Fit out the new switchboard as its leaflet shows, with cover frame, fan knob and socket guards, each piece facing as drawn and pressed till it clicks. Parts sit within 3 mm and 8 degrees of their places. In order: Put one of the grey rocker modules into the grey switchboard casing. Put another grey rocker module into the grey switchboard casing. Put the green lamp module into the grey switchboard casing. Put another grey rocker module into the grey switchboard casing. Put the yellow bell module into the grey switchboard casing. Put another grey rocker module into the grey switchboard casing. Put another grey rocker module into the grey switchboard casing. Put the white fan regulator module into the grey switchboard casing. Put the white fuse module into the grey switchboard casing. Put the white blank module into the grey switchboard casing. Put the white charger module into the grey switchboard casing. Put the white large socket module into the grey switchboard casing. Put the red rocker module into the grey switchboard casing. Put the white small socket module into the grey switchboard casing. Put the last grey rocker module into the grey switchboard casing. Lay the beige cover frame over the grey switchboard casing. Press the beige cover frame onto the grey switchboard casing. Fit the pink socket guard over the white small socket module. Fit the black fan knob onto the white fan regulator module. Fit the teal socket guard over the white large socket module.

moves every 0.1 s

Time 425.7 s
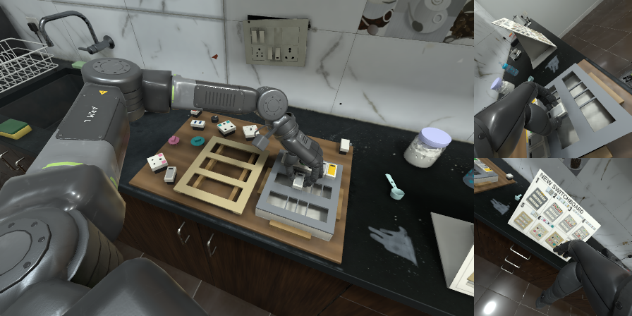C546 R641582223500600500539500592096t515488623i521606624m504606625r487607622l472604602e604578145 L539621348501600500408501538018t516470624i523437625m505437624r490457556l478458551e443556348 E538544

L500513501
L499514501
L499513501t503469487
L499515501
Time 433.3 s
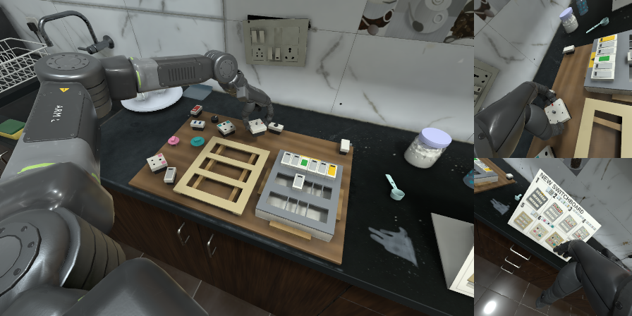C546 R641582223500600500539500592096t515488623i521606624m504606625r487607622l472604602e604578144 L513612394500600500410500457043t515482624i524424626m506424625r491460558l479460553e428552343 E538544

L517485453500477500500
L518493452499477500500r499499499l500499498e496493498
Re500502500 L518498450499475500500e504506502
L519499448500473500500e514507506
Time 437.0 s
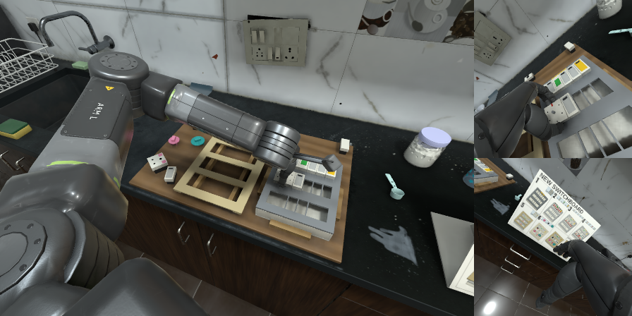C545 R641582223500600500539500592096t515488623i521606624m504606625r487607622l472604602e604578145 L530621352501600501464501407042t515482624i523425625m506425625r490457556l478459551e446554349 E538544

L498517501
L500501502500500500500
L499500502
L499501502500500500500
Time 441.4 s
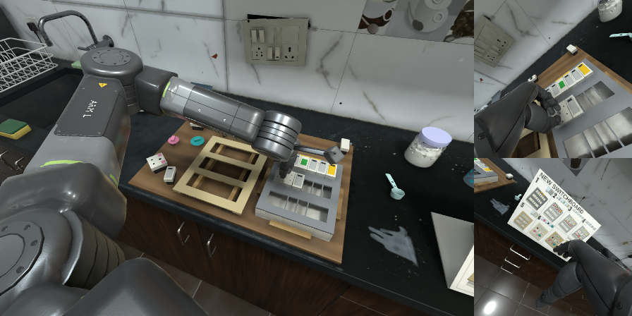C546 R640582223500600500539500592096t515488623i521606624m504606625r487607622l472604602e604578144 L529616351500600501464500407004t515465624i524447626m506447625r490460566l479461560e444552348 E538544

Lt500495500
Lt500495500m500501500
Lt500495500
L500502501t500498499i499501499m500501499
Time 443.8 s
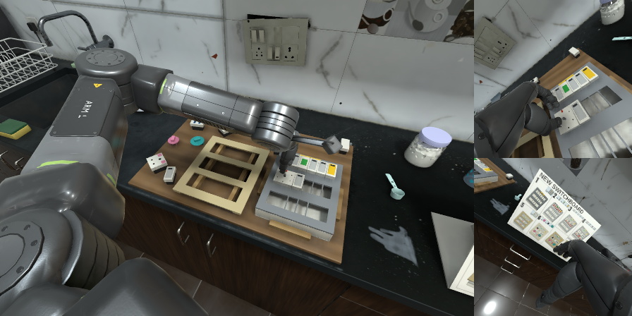C546 R640582223500600500539500592096t515488623i521606624m504606625r487607622l472604602e604578144 L529613356501600500463500407027t515474624i525434626m507431625r490460563l479461556e442552347 E538544

L501497552500502500500r500500502l500500502e495498499
Re500500500 L501500561500502500500t500502500r500500502e498498499
L502500565500503500500e502498500
L502499566500503500500l500500502
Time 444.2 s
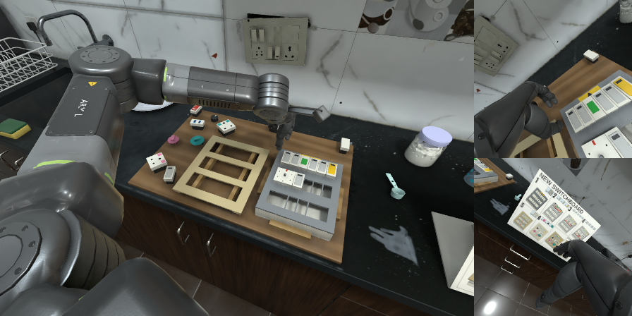C546 R641582223500600500539500592096t515488623i521606624m504606625r487607622l472604602e604578144 L529613379500600500460500409036t515479624i524428626m506427625r490460566l479461558e441552347 E538544

L501502566500503500500
L502504563501503500500
L502507558501502500500
L502514545501502500500
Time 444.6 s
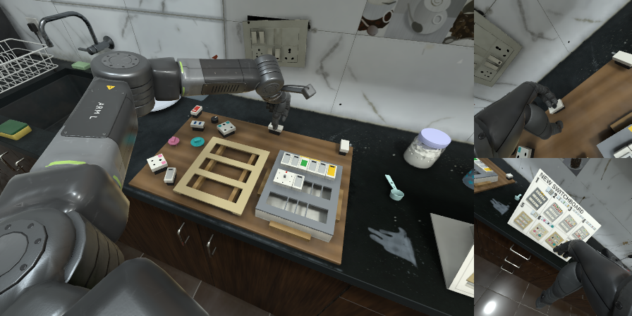C546 R641582223500600500539500592096t515488623i521606624m504606625r487607622l472604602e604578144 L530615405500600499456499410037t515479624i524427626m506427625r490460566l478461559e449555349 E538544

L501519533
L500518519
L500513508
L500506502
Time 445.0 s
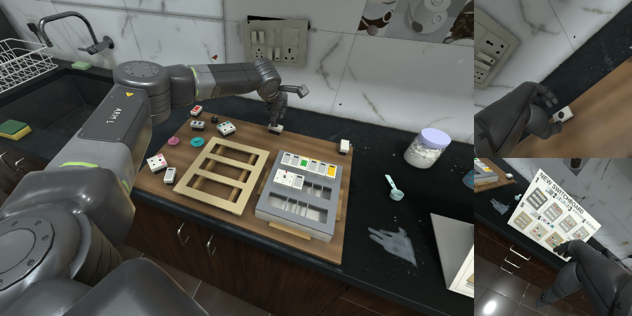C546 R641582223500600500539500592096t515488623i521606624m504606625r487607622l472604602e604578144 L530622414500600500455500411037t515479624i524427626m506427625r490460566l478461560e454559349 E538544

hold
hold
L499500499
L499500499
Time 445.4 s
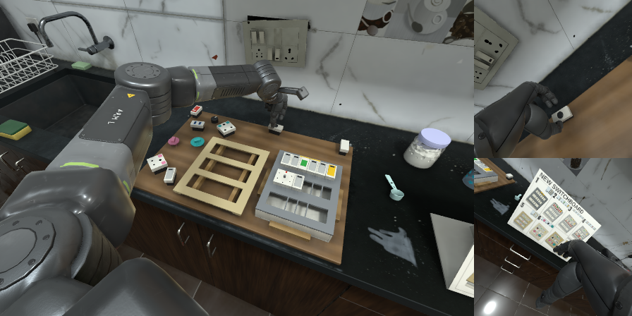C546 R641582223500600500539500592096t515488623i521606624m504606625r487607622l472604602e604578144 L530622414500600500455500411037t515479624i524427626m506427625r490460566l478461560e454559349 E538544

L499502498500501499500
L500504498
L499507498
L499509499
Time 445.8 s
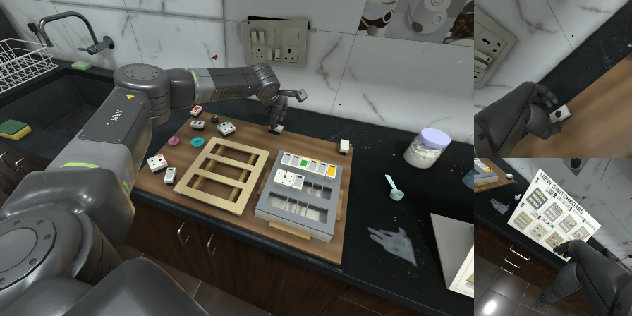C546 R641582223500600500539500592096t515488623i521606624m504606625r487607622l472604602e604578144 L530624414501600500454501411037t515479624i524427626m506427625r490460566l478461560e454560349 E538544

L499509500e503501501
L499507501
hold
hold
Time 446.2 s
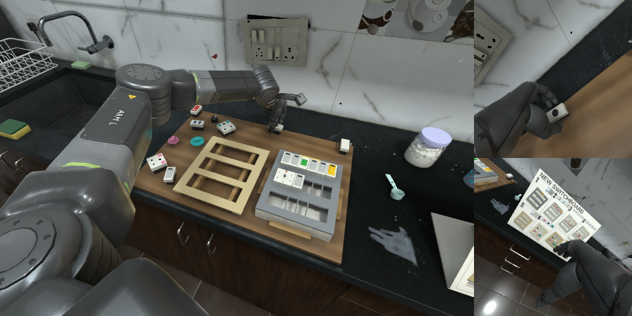C546 R640582223500600500539500592096t515488623i521606624m504606625r487607622l472604602e604578144 L530627414501600500454500411037t515479624i524427626m506427625r490460566l478461560e454560349 E538544

hold
hold
hold
L499500499
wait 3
Lt500495500i500505500m500504500
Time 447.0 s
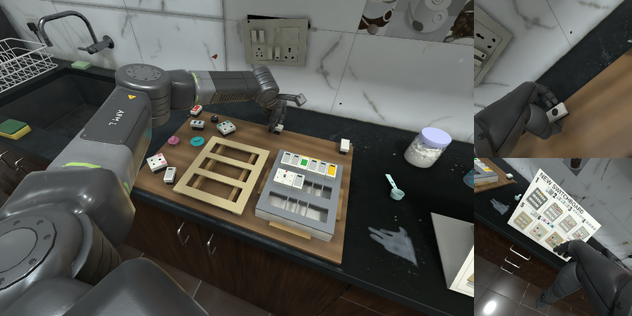C546 R641582223500600500539500592096t515488623i521606624m504606625r487607622l472604602e604578144 L530627413500600500454500411037t515479624i524427626m506427625r490460566l478461560e454560349 E538544

hold
Li500506500m500505500
Lt500496500i500506500m500505500
Li500506500
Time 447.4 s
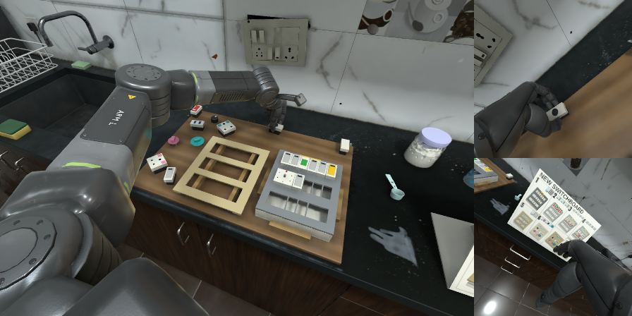C546 R641582223500600500539500592096t515488623i521606624m504606625r487607622l472604602e604578144 L530627413500600500454500411025t515474624i524434626m506433625r490460566l478461560e454560349 E538544

Lt500496500i500506500m500505500
Lt500501500i500501499m500505500
Li500500499m500502500
Lt501491498i499506499m500502499r500500499l501500499
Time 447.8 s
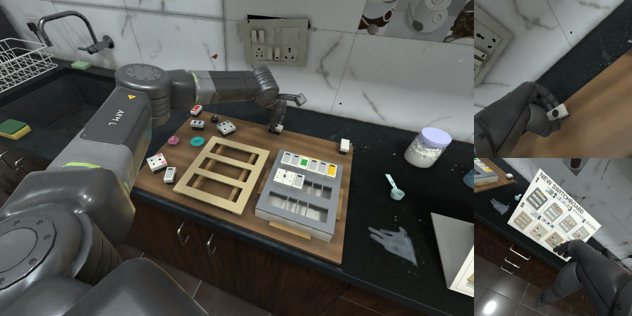C546 R641582223500600500539500592096t515488623i521606624m504606625r487607622l472604602e604578144 L530627413501600500454500411023t515475625i524437625m507437625r490460566l478461560e454560349 E538544

Lt502480495i499510498m499505498r500500497l501500497
Lt502475492i498513496m499509496
Lr500500497
L499496500i498514495m500511495r500500497l501500498
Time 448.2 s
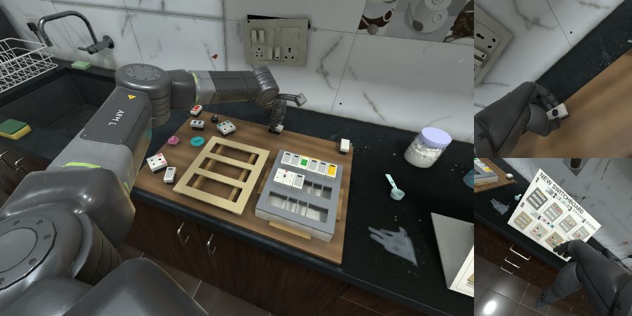C546 R641582223500600500539500592096t515488623i521606624m504606625r487607622l472604602e604578144 L530627413501600500454500411019t514471624i524438626m506437625r490460563l479461557e454560349 E538544

L500490498500501500500l501499498
L502479492500505500500r500500497l500499498
L505468483500510500500r500500497l500500498
L509463470500517500500
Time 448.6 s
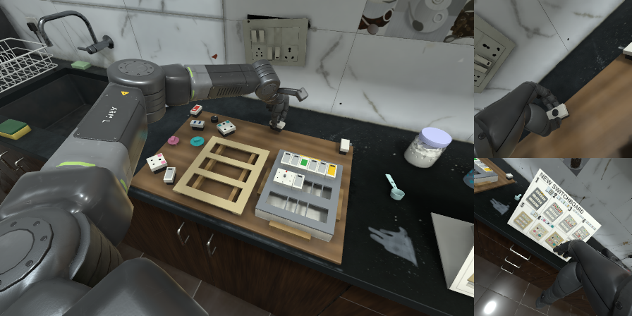C546 R641582223500600500539500592096t515488623i521606624m504606625r487607622l472604602e604578144 L531619410500600500448500414019t514471624i525438626m507437625r490460560l479460554e451557349 E538544

L513466457499525500500t504477493r500499497l500499498
L517474446499531500500e485488498
L519485440499535500500
L520494437500536500500t503477492m499510496r500499499l500499499
